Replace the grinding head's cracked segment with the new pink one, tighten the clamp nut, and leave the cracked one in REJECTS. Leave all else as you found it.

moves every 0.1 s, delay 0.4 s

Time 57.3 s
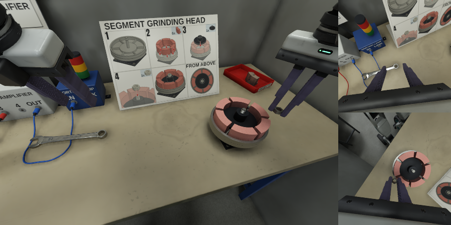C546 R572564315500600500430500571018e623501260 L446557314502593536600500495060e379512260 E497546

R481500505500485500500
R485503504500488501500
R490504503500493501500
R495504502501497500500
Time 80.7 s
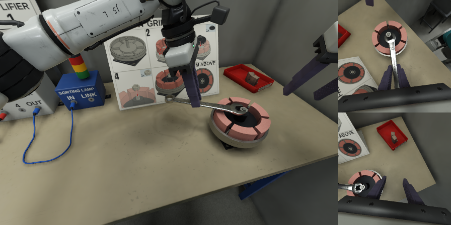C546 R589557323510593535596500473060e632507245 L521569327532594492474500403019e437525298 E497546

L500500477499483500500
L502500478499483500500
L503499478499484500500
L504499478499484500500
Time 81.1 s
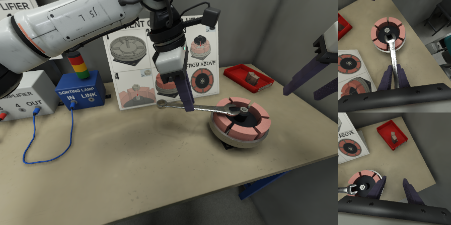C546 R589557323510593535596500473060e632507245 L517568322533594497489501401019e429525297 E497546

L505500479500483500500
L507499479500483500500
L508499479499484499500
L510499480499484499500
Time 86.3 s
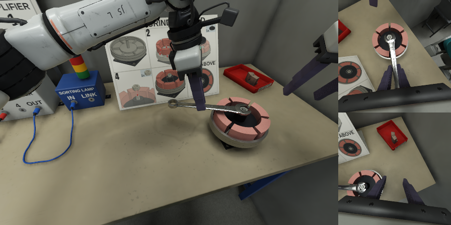C546 R589557323510593535596500473060e632507245 L525569324532595493484498401019e439524298 E497546

L482497498
L488488498500499500500
L495479497500498500500
L497483497500496500500
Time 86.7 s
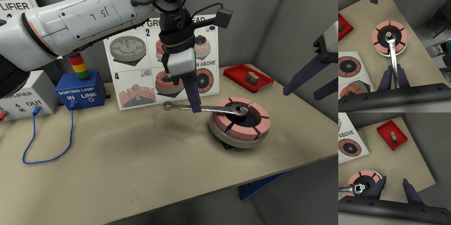C546 R589557323510593535596500473060e632507245 L521569322532595497489500401019e432524297 E497546

L495493496500494500500
L489499493500488500500
L483502489499481500500
L477505486499475499500
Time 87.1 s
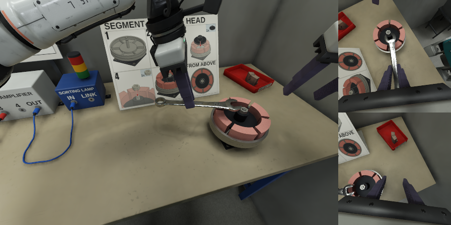C546 R589557323510593535596500473060e632507245 L516563321533595498492501400019e428522296 E497546

L474507485499471499500
L472507486499470500500
L472508487499470501500
L473508487499469500500
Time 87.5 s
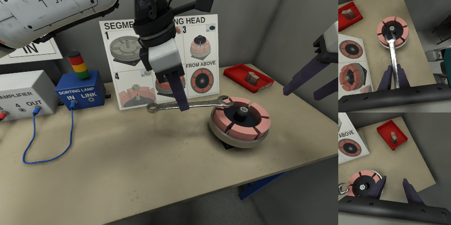C546 R589557323510593535596500473060e632507245 L510563317532595505515500401019e421520294 E497546

L472507489500469500500e483489487
L472507490500469500500
L472508491499469500500
L472508493499470500500
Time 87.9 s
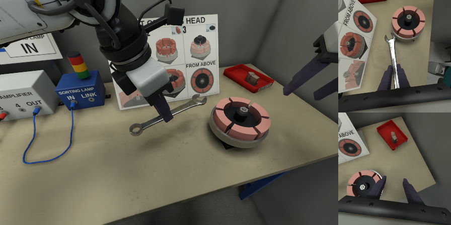C546 R589557323510593535596500473060e632507245 L498567311527594519558500419019e408518289 E497546

L472508493499470500500
L472507494500469500500
L471507496500469501500
L471508497499469501500
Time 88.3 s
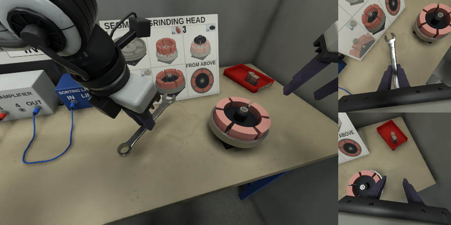C546 R589556323510593535596500473060e632507245 L487570307517594529586500450019e401514284 E497546

L472508498500469500500e496495495
L472507499500469500500e495496495
L471507499500470500500e495499495
L471508501500470500500
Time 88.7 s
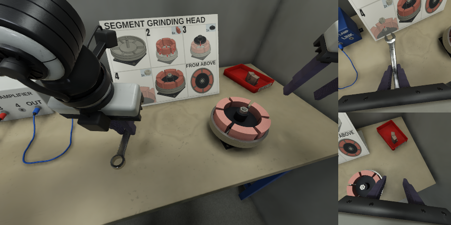C546 R589556323510593535596500473060e632506245 L473574305500595533600500501019e398512281 E497546

L471508502500469500500
L471508503500469501500
L471508505500470501500
L471507506500470500500
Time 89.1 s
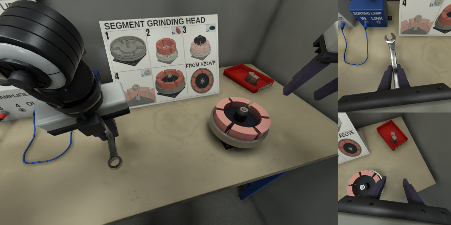C546 R589557323510593535596500473060e632506245 L460577304485595529589499546019e395512278 E497546

L470507506500469500500
L470508508500469501500e493503495
L471508509500470501500
L472509510501471501500
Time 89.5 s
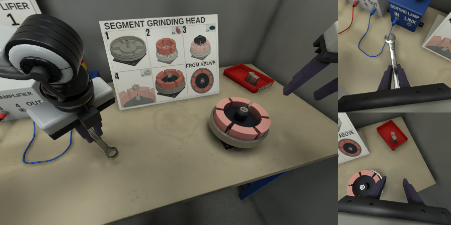C546 R589557323510593535596500473060e632507245 L447581306474595518557500582019e392514277 E497546

L473511510501473501500
L480511508501480500500
L489511504500489500500
L496510502500496501500
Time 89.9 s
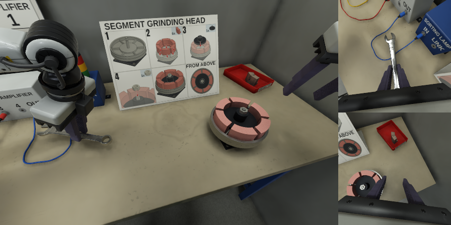C546 R589557323510593535596500473060e632507245 L434585310468595503513501599019e388517274 E497546

L499509501500499501521
L500506500
hold
hold
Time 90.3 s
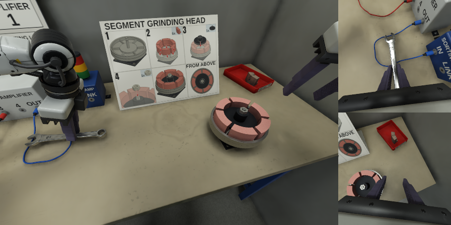C546 R589557323510593535596500473060e632507245 L426591313468595495487501599019e386520273 E497546

hold
hold
L500486500
L500472499500500500520e502480495
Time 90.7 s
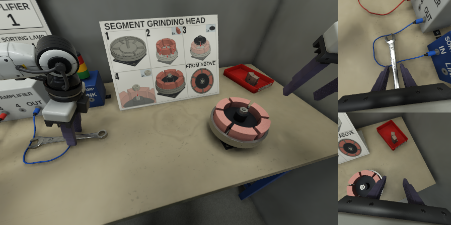C546 R589557323510593535596500473060e632507245 L426593313468595495486500599040e386521274 E497546

L502466493e501471490
L503466486e502468487
L502466483e502467484
L502468484e503470484
L502480490e503482491
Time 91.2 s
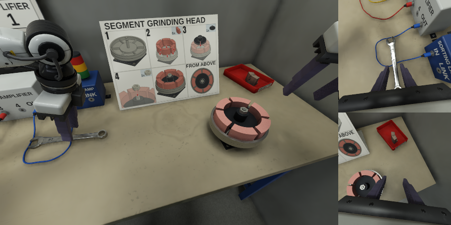C546 R589557323510593535596500473060e632506245 L426585312468595495486500599040e387517272 E497546

hold
hold
R500500500
hold
